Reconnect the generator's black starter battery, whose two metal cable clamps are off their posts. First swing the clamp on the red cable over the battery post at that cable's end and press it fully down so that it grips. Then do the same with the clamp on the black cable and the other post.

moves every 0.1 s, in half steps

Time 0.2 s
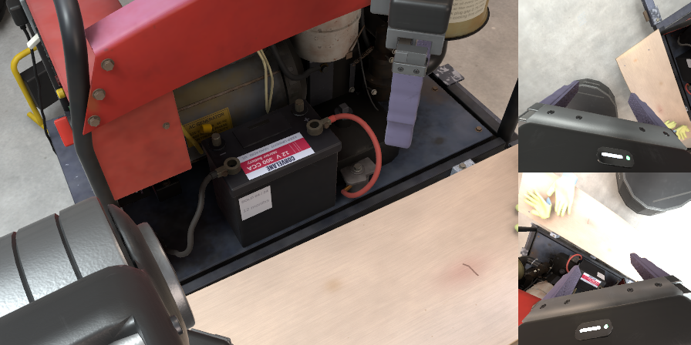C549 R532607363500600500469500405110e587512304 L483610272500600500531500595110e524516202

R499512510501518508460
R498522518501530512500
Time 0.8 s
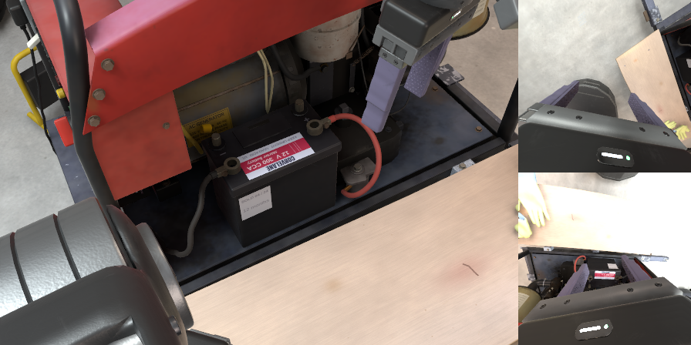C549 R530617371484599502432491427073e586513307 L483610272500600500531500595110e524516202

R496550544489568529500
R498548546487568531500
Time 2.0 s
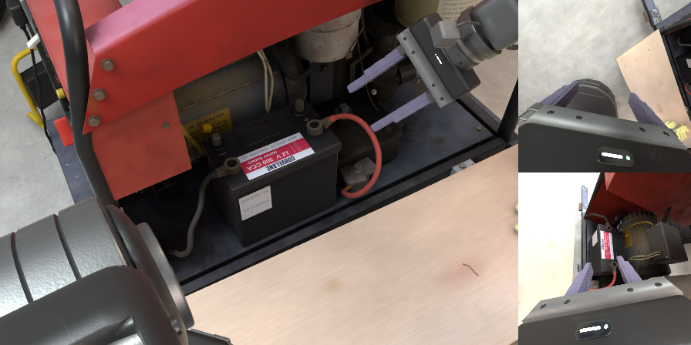C549 R528651407430570511457446573055e580542337 L483610272500600500531500595110e524516202

R487542553454546538500
R483542551456542536500
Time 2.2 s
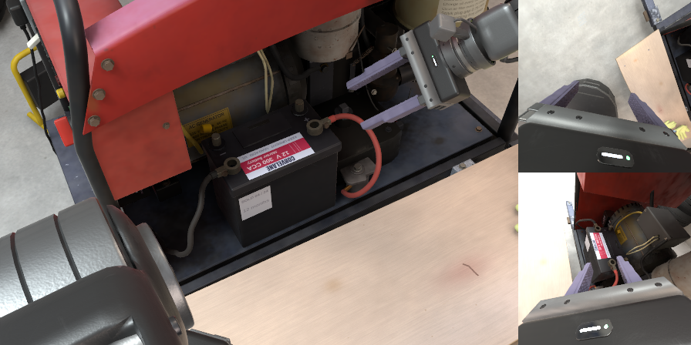C549 R526656413423562511478456587055e581553342 L483610272500600500531500595110e524516202

R480538544457538532500
R476530538459532530500
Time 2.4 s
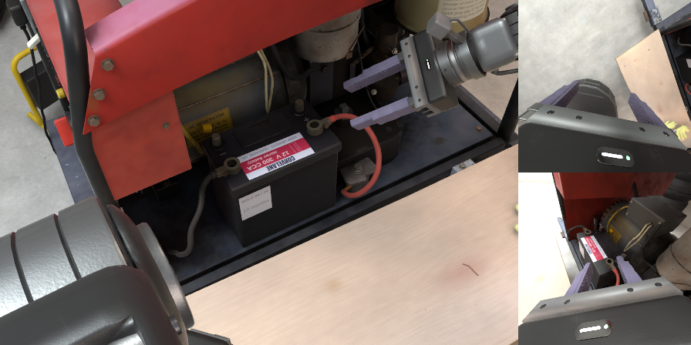C549 R524661418418556513494470595055e582563346 L483610272500600500531500595110e524516202

R475526532463526527500
R474520524470520523500
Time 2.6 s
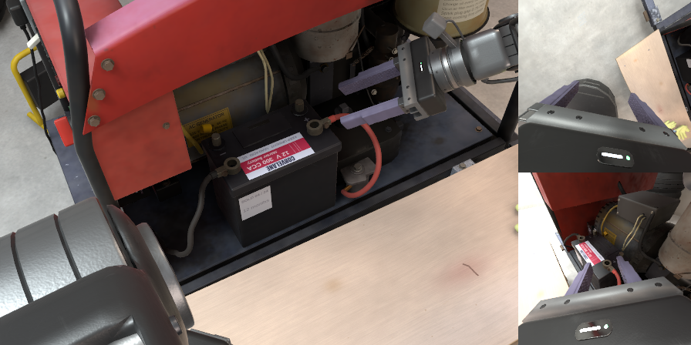C549 R521664421414549513505483598055e583573348 L483610272500600500531500595110e524516202

R474514516474518520500
R479508510479514514500
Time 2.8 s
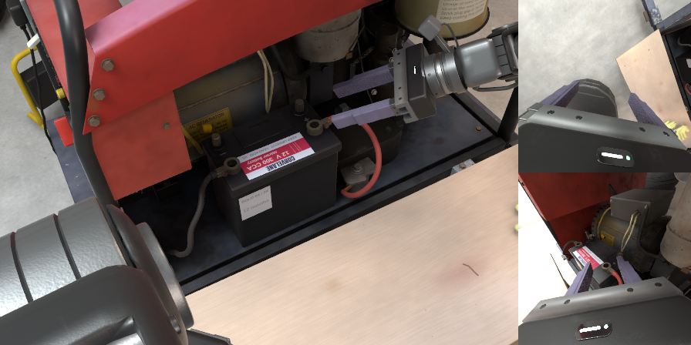C549 R519665423412546513511491599055e583580348 L483610272500600500531500595110e524516202

R481504506485510511500
R488502501491506507500
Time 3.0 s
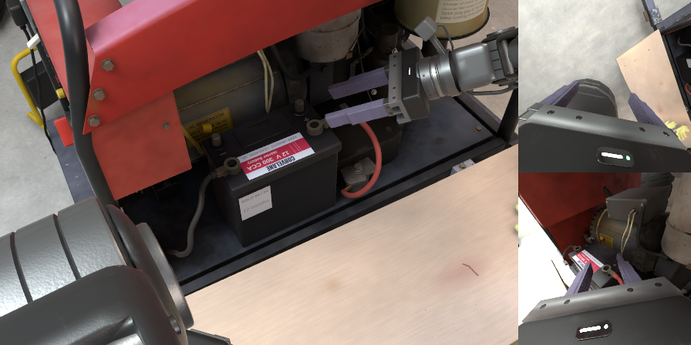C549 R517666423411543514515499599055e582583348 L483610272500600500531500595110e524516202

hold
hold
hold
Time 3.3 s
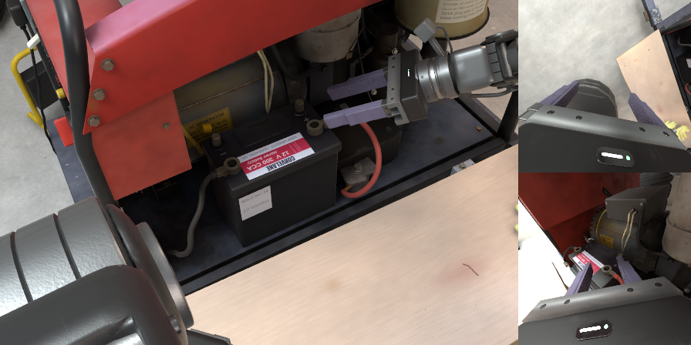C549 R516666423410542514516500599055e582584348 L483610272500600500531500595110e524516202

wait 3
R500496498
R500494498
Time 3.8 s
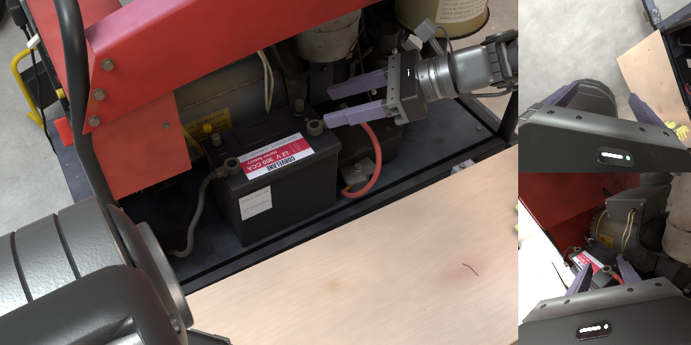C549 R516666423410542514516500599055e582584348 L483610272500600500531500595110e524516202

hold
hold
